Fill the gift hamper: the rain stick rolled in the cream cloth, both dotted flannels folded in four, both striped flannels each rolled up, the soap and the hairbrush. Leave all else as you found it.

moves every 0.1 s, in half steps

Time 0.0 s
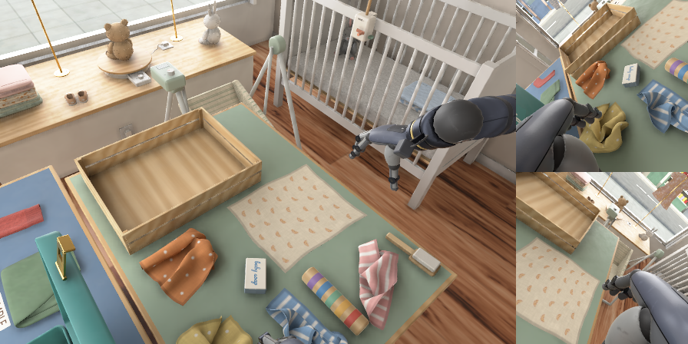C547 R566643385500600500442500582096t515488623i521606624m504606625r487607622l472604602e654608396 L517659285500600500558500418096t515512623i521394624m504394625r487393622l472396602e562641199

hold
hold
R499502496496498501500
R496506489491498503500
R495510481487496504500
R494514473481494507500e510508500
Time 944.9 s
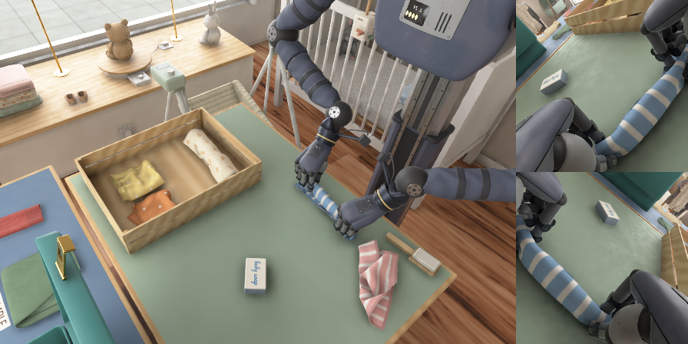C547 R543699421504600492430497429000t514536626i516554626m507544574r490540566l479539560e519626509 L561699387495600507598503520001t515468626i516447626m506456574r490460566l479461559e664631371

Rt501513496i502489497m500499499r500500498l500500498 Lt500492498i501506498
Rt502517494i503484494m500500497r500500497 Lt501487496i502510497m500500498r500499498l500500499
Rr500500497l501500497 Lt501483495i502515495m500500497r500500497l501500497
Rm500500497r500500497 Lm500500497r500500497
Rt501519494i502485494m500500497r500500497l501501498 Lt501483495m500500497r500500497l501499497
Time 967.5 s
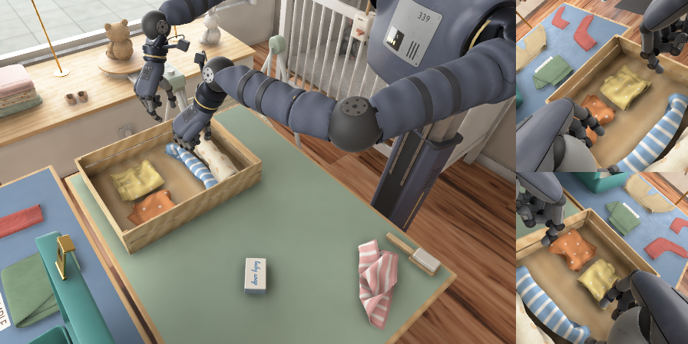C547 R437656451526596509447522418027t515518624i515576625m506544574r490540566l479540559e492588520 L462656420515596523590477537026t515482624i515425625m507456575r490460566l479461560e541598368

R500466500e500466500 L500466498e500466500
R500464500e500466500 L500466500e502464500
R502462500e500462500 L500462500e502462500
R502458500e500458500 L500456500e500458500
R502458500e500458500 L502458500e500458498
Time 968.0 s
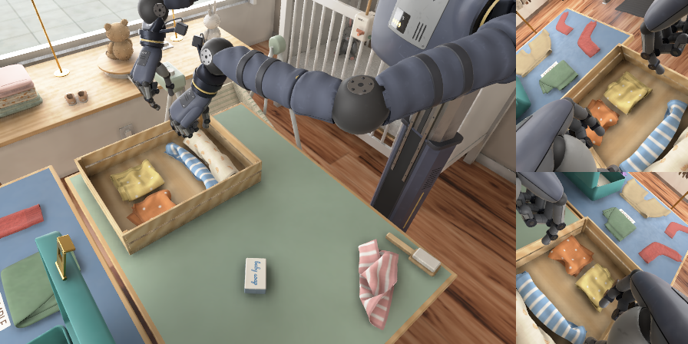C547 R437646451526596509447522418027t515518624i515576625m506544574r490540566l479540559e492578520 L462646420515596523590477537026t515482624i515425625m507456575r490460566l479461560e541588368

R500460500e500460500 L502462500e500460500
R500470500e500464498 L500470500e502466502
R500484500e500476498 L500482500e502476502
hold
hold
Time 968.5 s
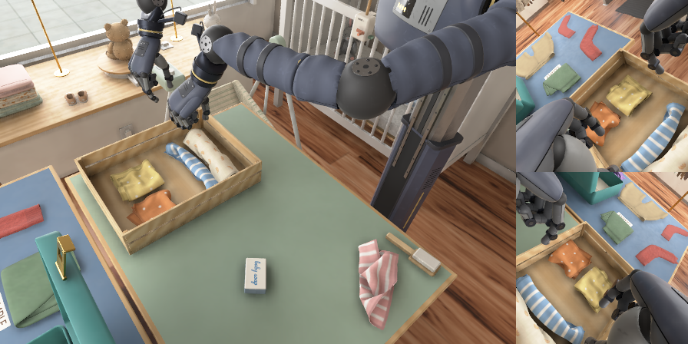C547 R437641451526596509447522418027t515518624i515576625m506544574r490540566l479540559e492571520 L462641420515596523590477537026t515482624i515425625m507456575r490460566l479461560e542581368

hold
hold
hold
B500500505
B500500518
R501498496 L501500496 B500500537
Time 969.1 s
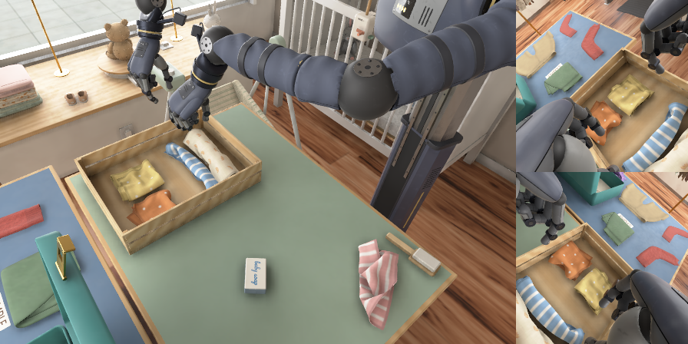C547 R437641450526596509448522418027t515518624i515576625m506544574r490540566l479540559e491571518 L462640419514596523590478537026t515482624i515425625m507456575r490460566l479461560e543581367

B500500553
R502498490 L502500490 B500500562
B500500563
B500500557
B500500545
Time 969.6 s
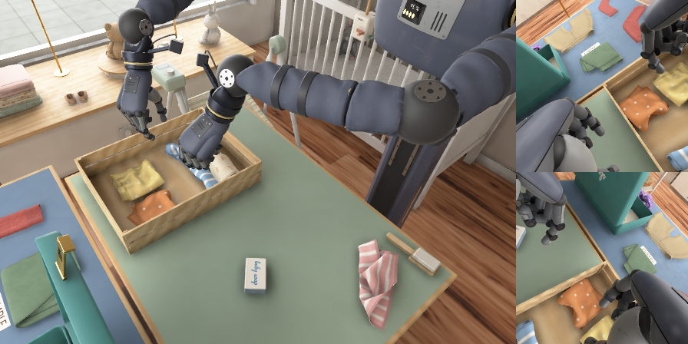C547 R442641410523596515467522408027t515518624i515576625m506544574r490540566l479540559e480571491 L473641386509596526579477556026t515482624i515425625m507456575r490460566l479461560e563581354

B500500527
hold
R497500508 L497500506
R497500506 L497500506
hold
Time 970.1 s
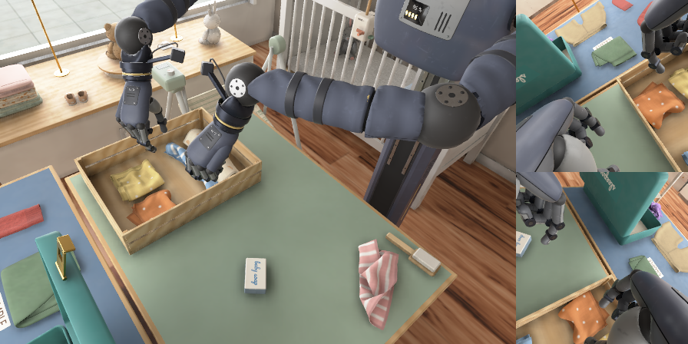C547 R444641404522596516471522407027t515518624i515576625m506544574r490540566l479540559e478571485 L476641381508596526577477560026t515482624i515425625m507456575r490460566l479461560e567581352

hold
hold
R513502504496498501500t500505500i500496500 L516502490t500495500i500504500
R527506510493498505500 L534508481498498502500
R541510519489496508500i500496500 L552512468495498503500i500504500
